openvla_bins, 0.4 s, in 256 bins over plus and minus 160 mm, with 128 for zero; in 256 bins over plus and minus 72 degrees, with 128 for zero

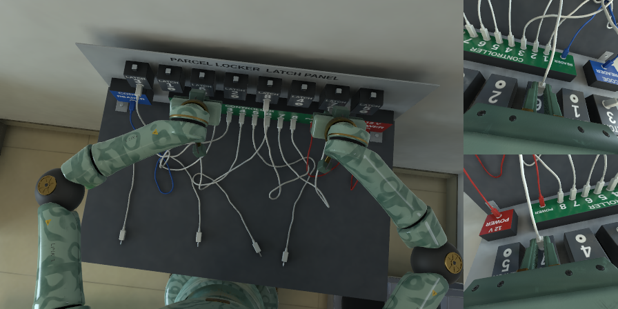R 243 -94 999, 8 -35 93, -99 -12 4, 13. L -74 -133 1009, 6 -35 93, -99 -12 2, 13. Base. Camera 1203, 0 -21 -98

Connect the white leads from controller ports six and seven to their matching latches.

129 125 128 126 127 128 0 129 125 128 126 128 128 0 128 128 128
